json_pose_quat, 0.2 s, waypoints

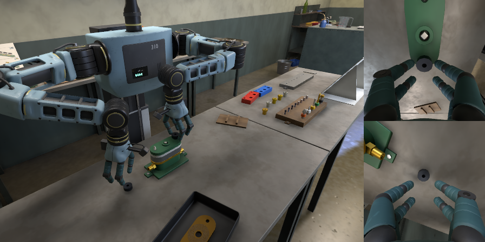R 315 -282 66, -9 -6 -99, 57 -82 0, 37, tips 19 -27 131, 19 27 131, -19 27 131, -19 -27 131. L 325 -33 118, 1 11 -99, -100 3 0, 36, tips 18 26 131, 19 -26 131, -19 -25 131, -19 25 131. Base. Camera 834 -503 554, -63 60 -49, 70 72 -2
{"right": {"position": [0.315, -0.282, 0.066], "rotation": [0.016, 0.954, 0.296, -0.052], "gripper": 0.037, "thumb": [0.019, -0.027, 0.131], "index": [0.019, 0.027, 0.131], "middle": [-0.019, 0.027, 0.131], "ring": [-0.019, -0.027, 0.131]}, "left": {"position": [0.325, -0.033, 0.118], "rotation": [0.042, -0.697, 0.715, 0.038], "gripper": 0.036, "thumb": [0.018, 0.026, 0.131], "index": [0.019, -0.026, 0.131], "middle": [-0.019, -0.025, 0.131], "ring": [-0.019, 0.025, 0.131]}, "base": [0.000, 0.000, 0.000]}

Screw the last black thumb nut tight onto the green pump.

{"left": {"position": [0.314, -0.036, 0.117], "rotation": [0.028, -0.886, 0.461, 0.050], "gripper": 0.035, "middle": [-0.019, -0.026, 0.131]}}
